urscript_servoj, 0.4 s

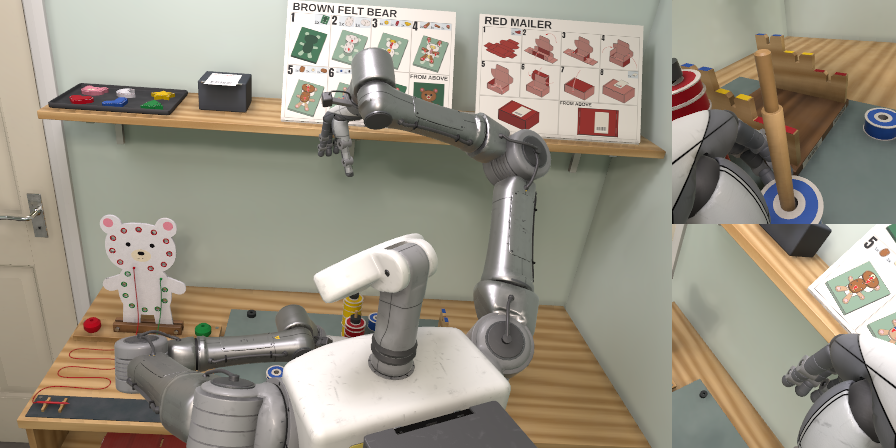R joints 123 59 -62 108 99 -102 78, 533 -91 632, 0 0 -100, 100 0 0, 104, tips 9 -10 133, 25 112 135, 7 113 135, -11 113 131. L joints 62 30 -79 114 61 -42 46, 451 -150 76, -40 -23 -89, -49 87 -1, 64, tips 12 -11 134, 25 -90 135, 7 -91 135, -11 -44 69. Torso joints 703. Base. Camera -502 352 1058, 81 -36 -46, -37 -93 7
servoj([2.1452, 1.0308, -1.0778, 1.8803, 1.7353, -1.7840, 1.3618]) # right
rq_move(0) # right
set_thumb([0.009, -0.010, 0.133]) # right
set_index([0.025, 0.112, 0.135]) # right
set_middle([0.007, 0.113, 0.135]) # right
set_ring([-0.011, 0.113, 0.131]) # right
servoj([1.0881, 0.5192, -1.3784, 1.9937, 1.0583, -0.7334, 0.8037]) # left
rq_move(99) # left
set_thumb([0.012, -0.011, 0.134]) # left
set_index([0.025, -0.090, 0.135]) # left
set_middle([0.007, -0.091, 0.135]) # left
set_ring([-0.011, -0.044, 0.069]) # left
set_torso([0.703])
set_base([0.000, 0.000, 0.0000])

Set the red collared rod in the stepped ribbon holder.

servoj([1.1071, 0.5277, -1.3650, 2.0129, 1.0737, -0.7471, 0.8166]) # left
rq_move(98) # left
set_thumb([0.012, -0.010, 0.134]) # left
set_index([0.025, -0.091, 0.135]) # left
set_middle([0.007, -0.090, 0.135]) # left
set_ring([-0.011, -0.044, 0.070]) # left
set_base([0.000, 0.000, -0.0002])
